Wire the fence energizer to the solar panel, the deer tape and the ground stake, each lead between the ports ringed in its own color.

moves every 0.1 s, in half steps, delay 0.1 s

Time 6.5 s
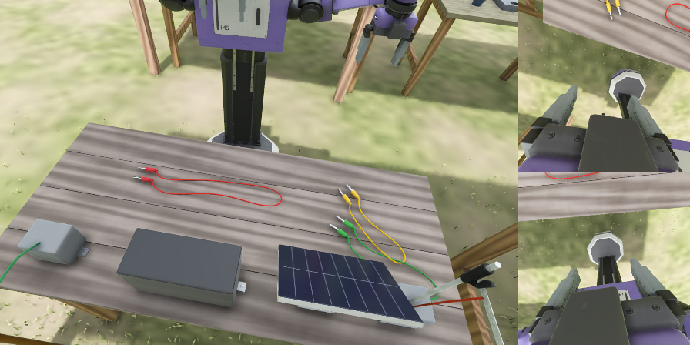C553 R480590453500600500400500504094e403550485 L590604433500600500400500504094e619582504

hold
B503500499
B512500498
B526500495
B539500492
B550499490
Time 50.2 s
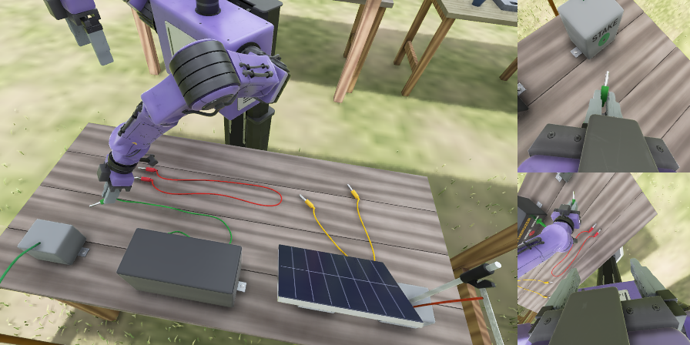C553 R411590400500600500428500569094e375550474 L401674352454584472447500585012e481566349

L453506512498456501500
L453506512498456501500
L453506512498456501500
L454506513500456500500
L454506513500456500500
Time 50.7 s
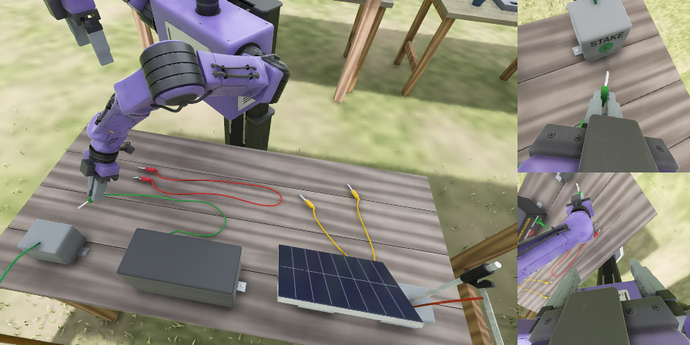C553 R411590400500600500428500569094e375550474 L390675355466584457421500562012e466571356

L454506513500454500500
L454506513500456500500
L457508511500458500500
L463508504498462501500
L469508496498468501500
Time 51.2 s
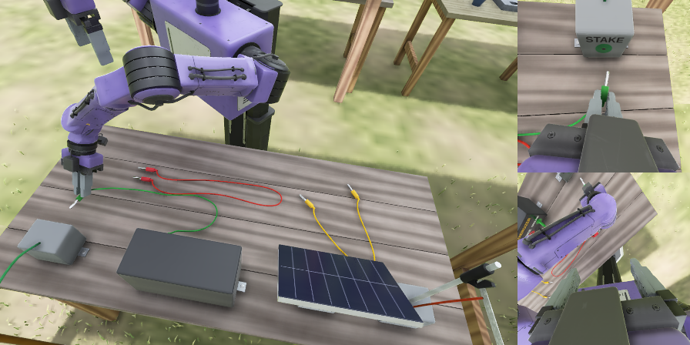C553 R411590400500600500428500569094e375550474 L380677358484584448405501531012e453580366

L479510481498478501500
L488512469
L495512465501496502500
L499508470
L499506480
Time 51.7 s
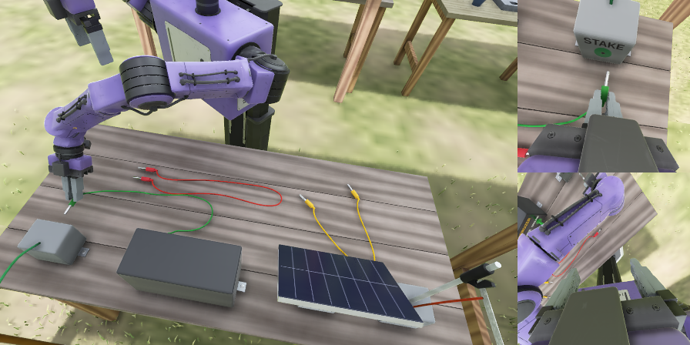C553 R411590400500600500428500569094e375550474 L376679354492584446401500516012e449587369

L499502493
hold
hold
hold
L506500498
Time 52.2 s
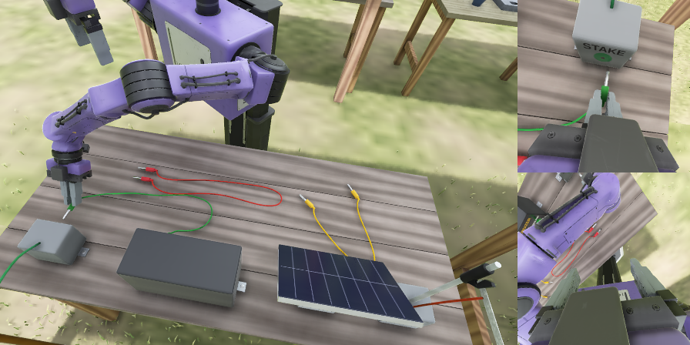C553 R411590400500600500428500569094e375550474 L376680351491584446401500515012e449588368

L512500496
L517500492499500498500
L514500489
L509500485
L502500480500498500500
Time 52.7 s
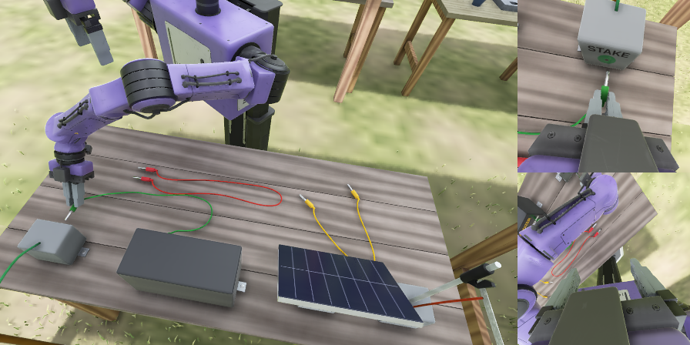C553 R411590400500600500428500569094e375550474 L378680350492584446401500516012e450587367

L499500480
L497500480
L498500481
L497498480
L495498478
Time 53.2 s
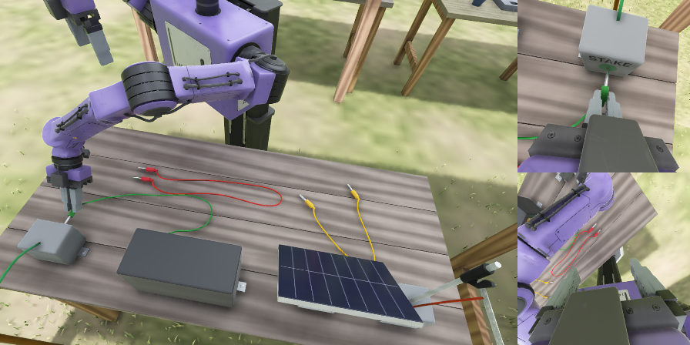C553 R411590400500600500428500569094e375550474 L378680346492584446401500515012e451587366

L496498475
L494498469498502501500
L492500468
L493500465
L491500453
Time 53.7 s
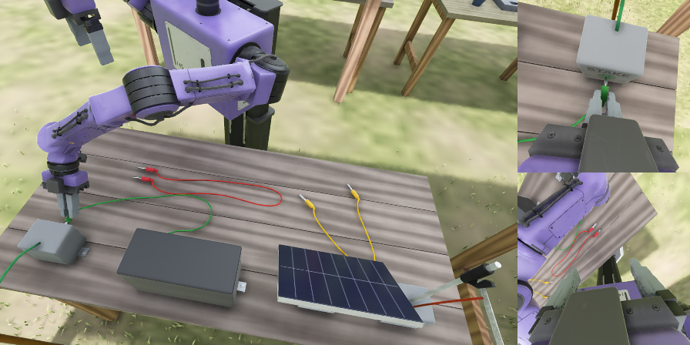C553 R411590400500600500428500569094e375550474 L377680342492584447401501515012e452589364

L490500452
L492498455
hold
L492498455
hold
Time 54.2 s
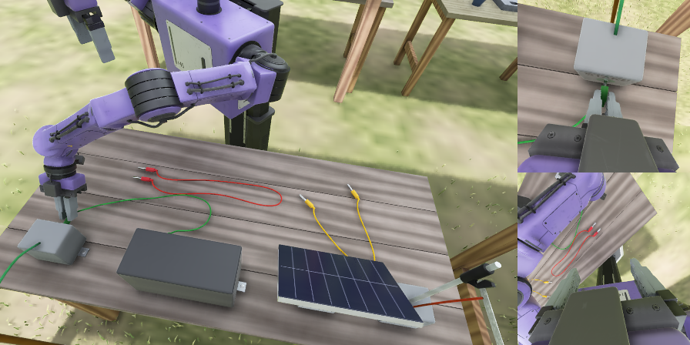C553 R411590402500600499428500570094e375550474 L377680340493586449401501516012e452590363

hold
hold
hold
hold
L491498451
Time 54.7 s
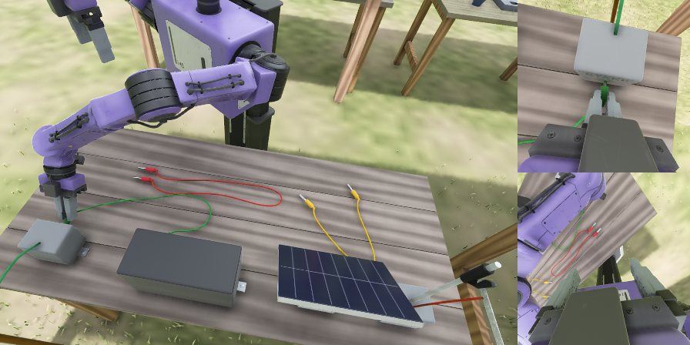C553 R411590401500600499428500569094e375550474 L377680340493586449401501516012e452590362

L490498449
hold
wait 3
L491498446
L489498445
L490498442
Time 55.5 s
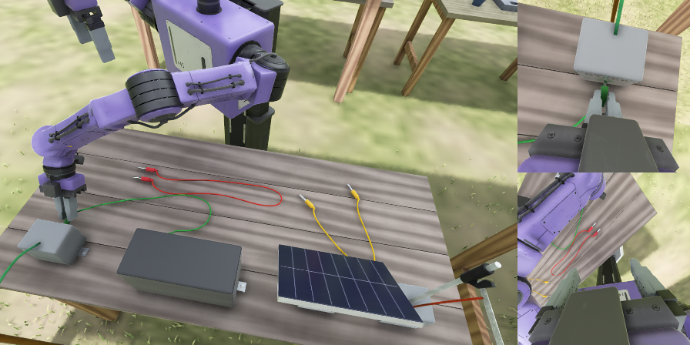C553 R412590402500600499428500569094e375550474 L377680340493586450401501516012e452591362

hold
L497508490502500499500
hold
L497508490500500500500
hold
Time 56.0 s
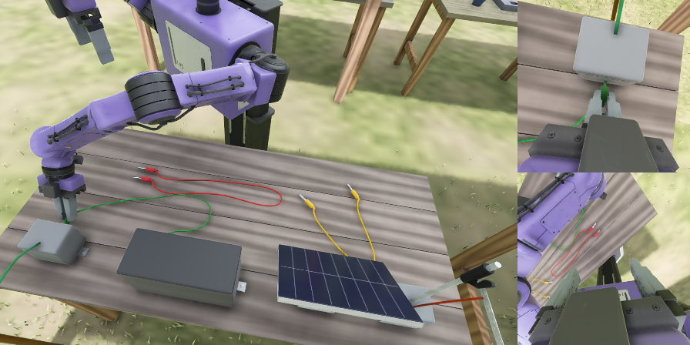C553 R411590400500600500428500569094e375550474 L377681340494587452401502516012e452590362

hold
L497504490
L497502490491500505500
L497500492485500507500
L498498494485500507500
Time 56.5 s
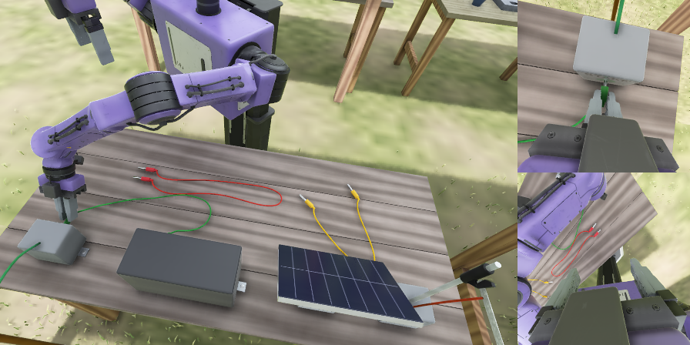C553 R411590400500600500428500569094e375550474 L377681340493586450401501515012e452590362

L496498495490500503500
hold
L498500494
hold
hold
L496502482
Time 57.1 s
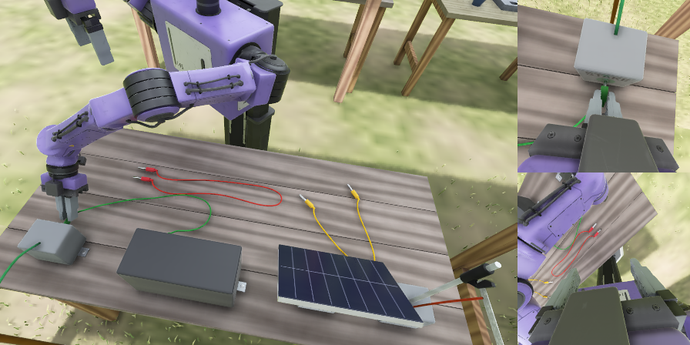C553 R411590400500600500428500569094e375550474 L377681340492584446401500515012e452589364

L495504471
L492504461
L490504452
L489504445
L490504442
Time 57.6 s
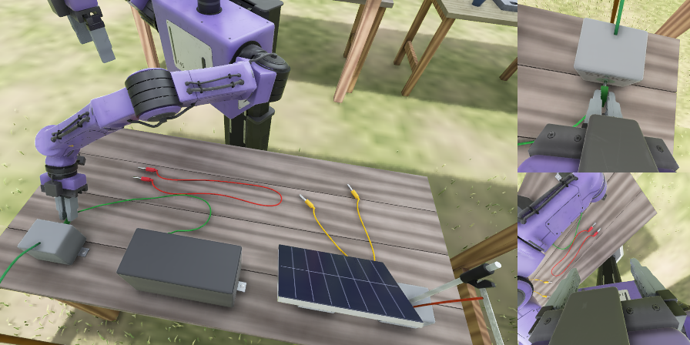C553 R412590402500600499428500570094e375550474 L377681340492585448401501515012e452591363

L490504442
L489506445
hold
hold
L492506461
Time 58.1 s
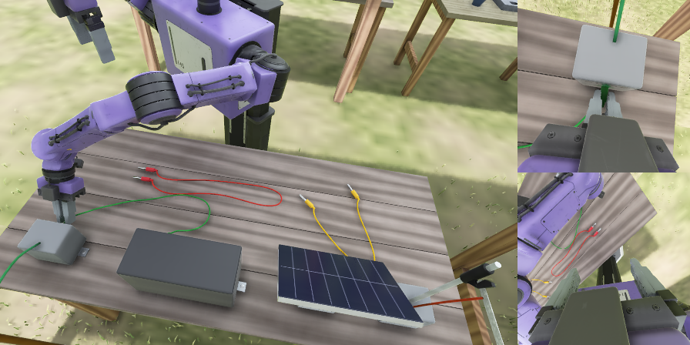C553 R412590401500600499428500569094e375550474 L377681337492585448401500516012e452591362

hold
L492506458
hold
L494504469
L496504482
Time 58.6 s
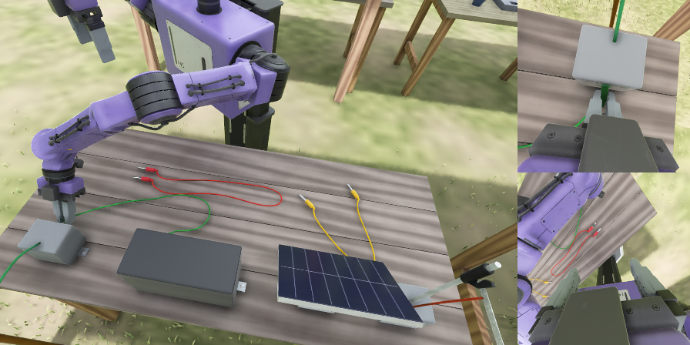C553 R412590401500600499428500569094e375550474 L377681337492585448401500516012e452591362

L497504490
L498504491
L498504491
hold
L497504492
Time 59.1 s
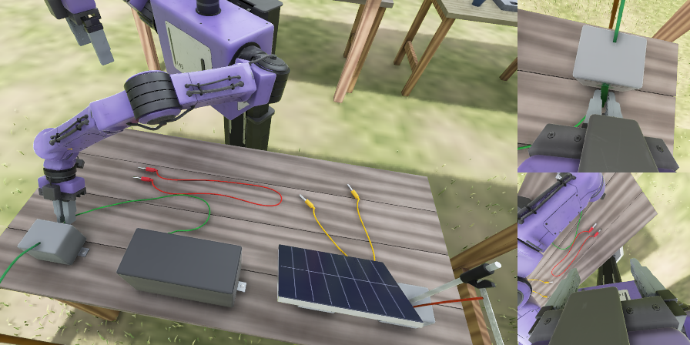C553 R411590400500600500428500569094e375550474 L377681337491584446401500516012e452590362

hold
hold
L497504492497500500518
hold
hold
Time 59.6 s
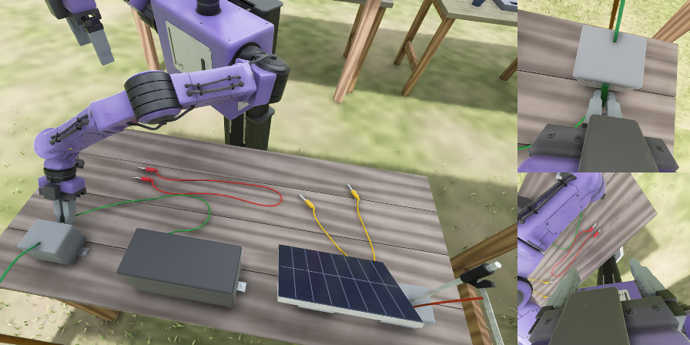C553 R411590400500600500428500569094e375550474 L376681336491584446401500516027e452591363

L500504497
L503498500
L503492508
L504482515
L508468529
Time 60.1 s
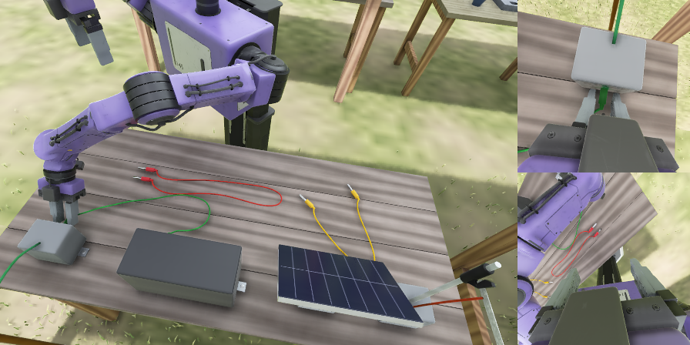C553 R411590400500600500428500569094e375550474 L376681336491583445401500516030e452590363

L518454542
L535444551
L549442553
L554450546
L551462536
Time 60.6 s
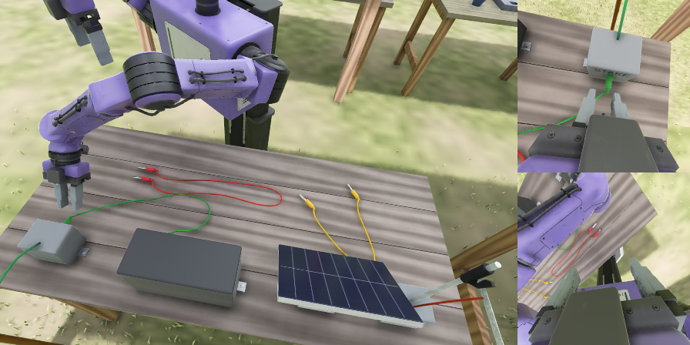C553 R411590400500600500428500569094e375550474 L381671345491583445401500516030e455579363

L537474524
L524484514
L512492508
hold
hold
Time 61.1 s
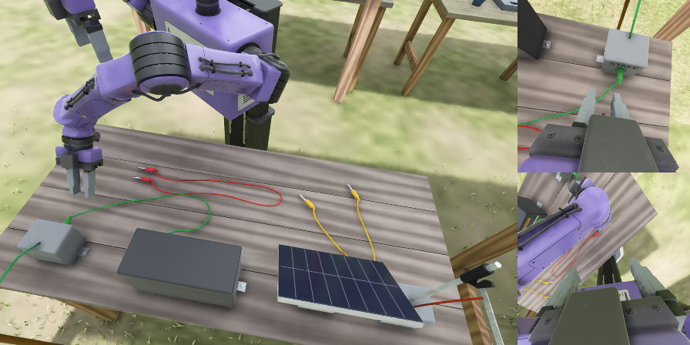C553 R411590400500600500428500569094e375550474 L389665351491583445401500516030e460571363

hold
hold
B498500507
B494500519
L502500499 B490500534
B486499547
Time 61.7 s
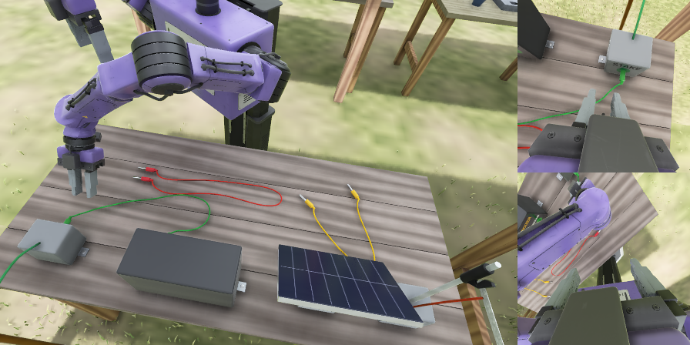C553 R412590399500600500427500568094e375550473 L392665350493583445401500514030e462571363

R507498499 L506498498 B483499559
B480499568
B478498575
B477498580
R501500502 L503498500 B476498581
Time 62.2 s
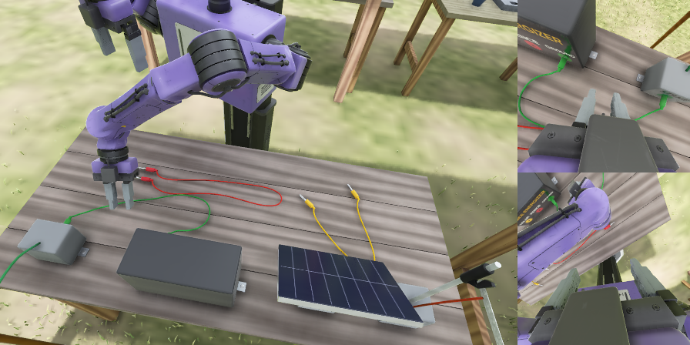C553 R432590393500600500414500551094e380550458 L422665341504583445400500493030e488571369

B477498578
B478498575
L498500501 B480498569
B482499560
B485499548
